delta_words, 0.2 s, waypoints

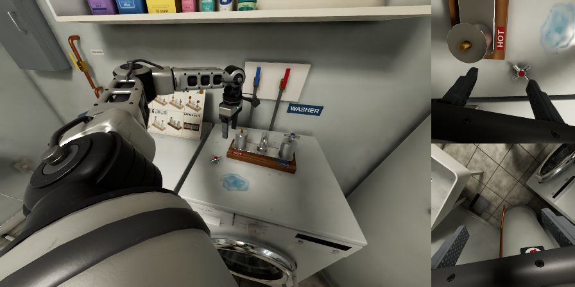R 439 55 -155, 0 100 0, -58 0 82, 110. L 59 324 506, 0 100 -1, -50 -1 -87, 74. Base. Head 55 38. Camera 475, 0 61 79, 100 0 0

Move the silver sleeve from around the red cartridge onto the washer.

R right 0 L right 38 up 10 away 23 cw 3 B500500500
